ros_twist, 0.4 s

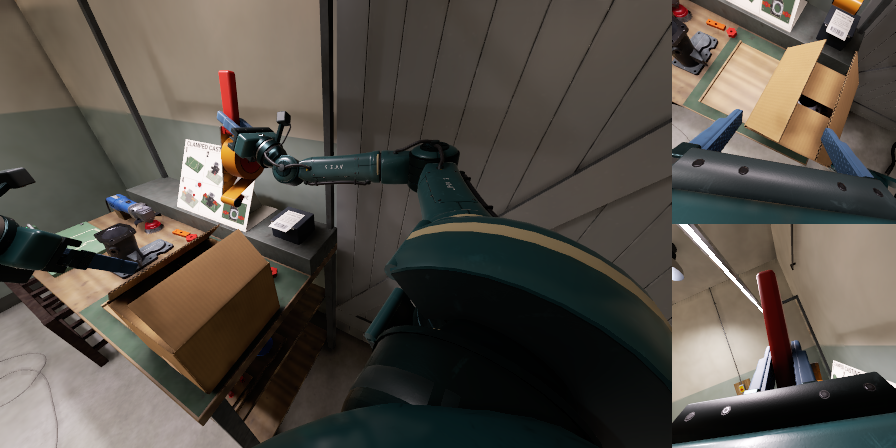R 643 -387 504, 89 5 45, 15 -97 -18, 22. L 578 -49 331, 24 -50 -83, -91 -41 -2, 110. Base. Head -53 35. Camera 81 -71 608, 49 -65 -58, -80 -60 0

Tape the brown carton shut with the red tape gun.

right_twist: {linear: {x: 0.000, y: 0.000, z: 0.000}, angular: {x: 0.00, y: 0.00, z: 0.00}}
right_gripper: {position: 0.000}
left_twist: {linear: {x: 0.000, y: 0.000, z: 0.000}, angular: {x: 0.00, y: 0.00, z: 0.00}}
left_gripper: {position: 0.110}
cmd_vel: {linear: {x: -0.033, y: -0.039}, angular: {z: 0.011}}
head: {pan: 0.00, tilt: 0.00}
